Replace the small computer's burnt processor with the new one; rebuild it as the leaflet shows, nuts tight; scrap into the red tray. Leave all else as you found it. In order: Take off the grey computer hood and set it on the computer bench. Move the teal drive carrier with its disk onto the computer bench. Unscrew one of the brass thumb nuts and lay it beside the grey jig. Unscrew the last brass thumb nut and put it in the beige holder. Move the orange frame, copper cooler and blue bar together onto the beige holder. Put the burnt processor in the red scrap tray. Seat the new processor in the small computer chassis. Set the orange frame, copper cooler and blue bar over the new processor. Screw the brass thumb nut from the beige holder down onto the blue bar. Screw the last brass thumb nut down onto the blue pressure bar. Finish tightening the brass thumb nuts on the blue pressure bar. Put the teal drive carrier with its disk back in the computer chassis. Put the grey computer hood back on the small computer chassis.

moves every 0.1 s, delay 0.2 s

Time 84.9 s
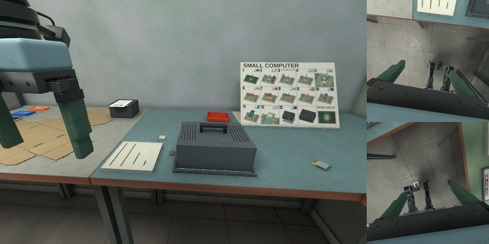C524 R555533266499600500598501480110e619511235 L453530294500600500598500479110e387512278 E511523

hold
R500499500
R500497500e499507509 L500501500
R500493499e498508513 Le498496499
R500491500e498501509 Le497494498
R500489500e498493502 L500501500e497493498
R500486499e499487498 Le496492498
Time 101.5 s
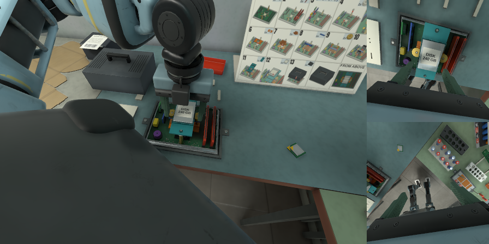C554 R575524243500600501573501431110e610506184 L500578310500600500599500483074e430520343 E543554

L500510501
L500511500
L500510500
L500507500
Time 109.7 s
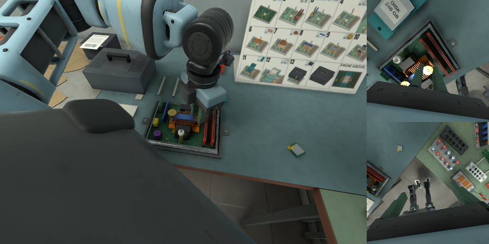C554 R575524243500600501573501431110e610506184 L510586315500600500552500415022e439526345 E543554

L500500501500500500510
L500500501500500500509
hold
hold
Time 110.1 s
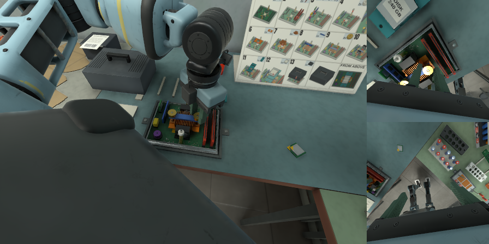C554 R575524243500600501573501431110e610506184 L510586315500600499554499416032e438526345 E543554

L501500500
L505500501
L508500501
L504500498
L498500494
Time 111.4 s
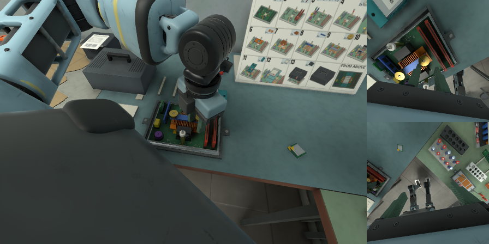C554 R575524243500600501573501431110e610506184 L509586308499600500554501416032e442525345 E543554

L519500513
L515501515
L506501516
L498501518
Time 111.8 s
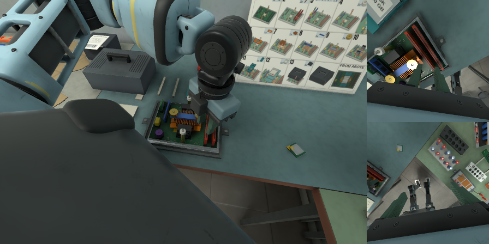C554 R575524243500600501573501431110e610506184 L516586308500600499554500416031e448525345 E543554

L490501518
L487501513
L484501503
L481501494
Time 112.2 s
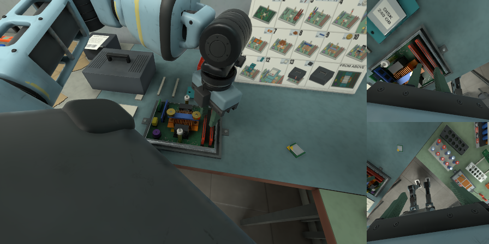C554 R575524243499600501573501431110e610506184 L517585314501600499554499416030e445526345 E543554

L479501487
L484501485
L494501484
L502501482
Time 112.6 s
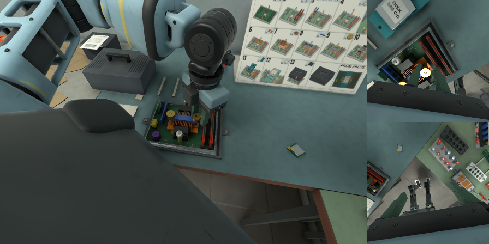C554 R575524243500600501573501431110e610506183 L510586314500600501553500415032e440526345 E543554

L509501480
L513501484e518496499
L518501496e515496499
L520501507
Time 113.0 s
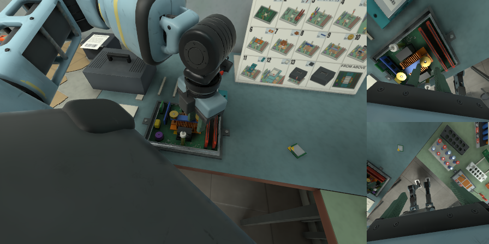C554 R575524243500600501573501431110e610506184 L509586308499600501554501416032e442526345 E543554

L520501514
L515502515
L506502516
L498502518
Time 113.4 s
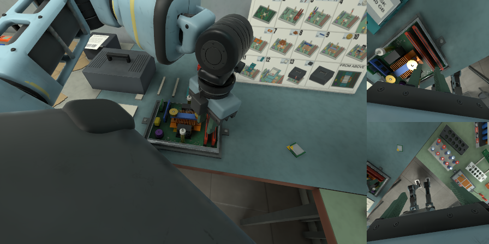C554 R575524243500600501573501431110e610506184 L516585308499600499554500416030e448524345 E543554

L490502519
L487502513
L484501503
L481502494
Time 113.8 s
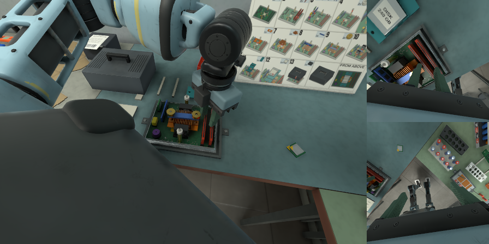C554 R575524243499600501573501431110e610506184 L517585313500600499554499416031e445526345 E543554

L479502488
L484501485
L494501483e502495499
L502500482e510494499
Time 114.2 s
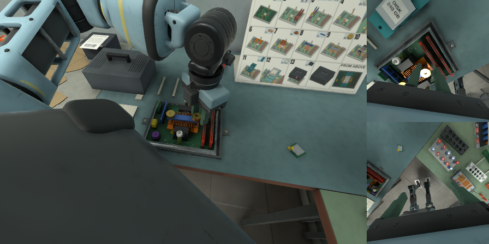C554 R575524243500600501573501431110e610506183 L510585314500600501553500415032e439526345 E543554

L510500481
L512500487
L517501497
L520501506
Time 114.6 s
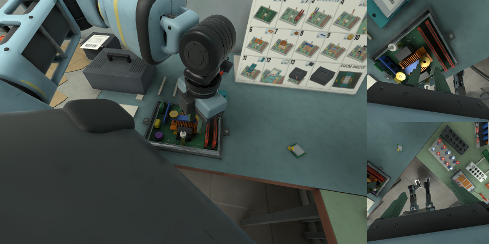C554 R576524243500600501573501431110e610506184 L509586308499600501554501416031e442525345 E543554

L521501514
L516501515
L506501517
L498502518
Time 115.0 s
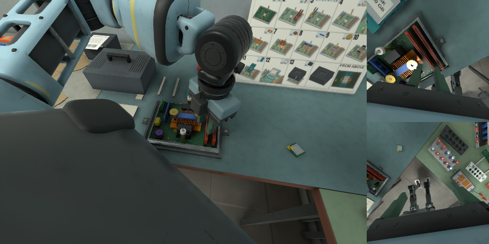C554 R575524243500600501573501431110e610506184 L516586308499600499554500416030e448525345 E543554

L490502517
L487502512
L484502503
L480502494
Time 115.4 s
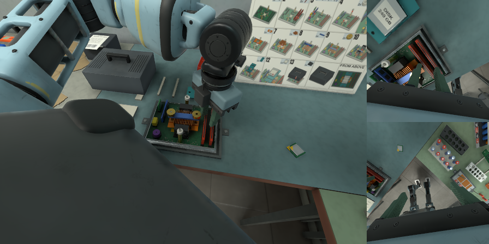C554 R575524243500600501573501431110e610506183 L517585314501600500554499416031e445526345 E543554

L480502489
L486501489e492496499
L495499498e495496499
L502497506
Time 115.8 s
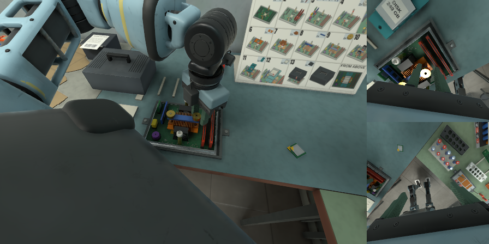C554 R575524243500600501573501431110e610506183 L511586314501600501553500415031e439527345 E543554

L502498506
L501499503
hold
hold
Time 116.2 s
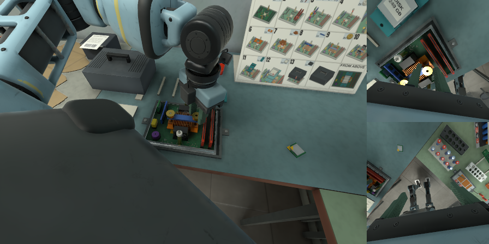C554 R575524243499600501573501431110e610506184 L509585315500600500553500415031e438525345 E543554

L499500499
L498500499500500500495
hold
L500500499500500500495
hold
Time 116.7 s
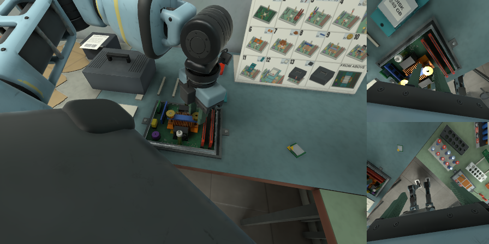C554 R575524243500600501573501431110e610506184 L509585315500600500554500416027e438525345 E543554

L500500500500500500495
hold
L500500500500496500500
L500499500500478500500
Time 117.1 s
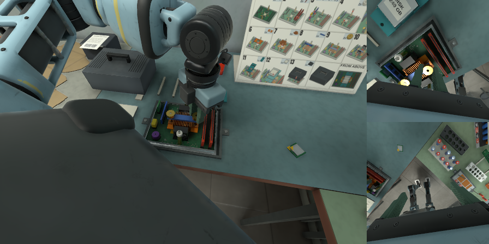C554 R575524243500600501573501431110e610506184 L509585315500600500553500416023e438525345 E543554

L500498500500458500500
L500498500501449500500e500493499
L500498500501451500500
L500499500500469500500
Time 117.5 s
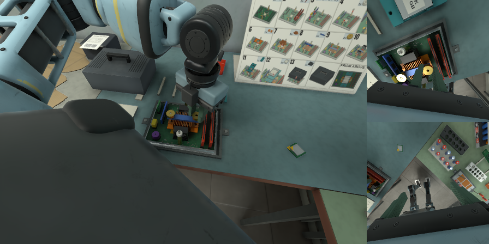C554 R575524243500600501573501431110e610506184 L509584315500600500578500437022e438525345 E543554

hold
hold
hold
L500495500
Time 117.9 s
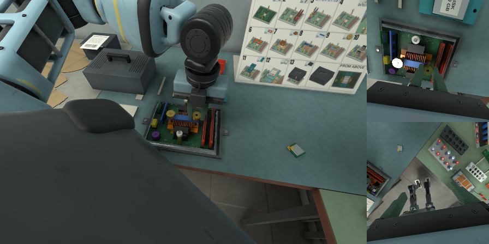C554 R575524243500600501573501431110e610506184 L509584315500600500598500480022e438524344 E543554

L501490500
L504484501500503500500
L508481501500508500500
L516486503500518500500
